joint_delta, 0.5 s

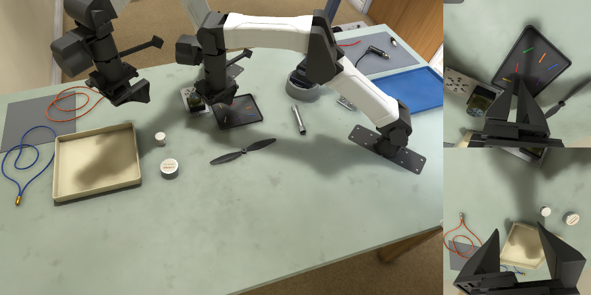R joints -1 25 75 80 87 3, 399 -294 117, 0 5 -100, 6 100 5, 75. L joints 67 57 40 85 92 55, 208 -134 35, 2 5 -100, 21 98 5, 12. Camera 722 238 673, -46 -36 -81, -61 79 0

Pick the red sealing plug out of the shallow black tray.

L518431666389484533500
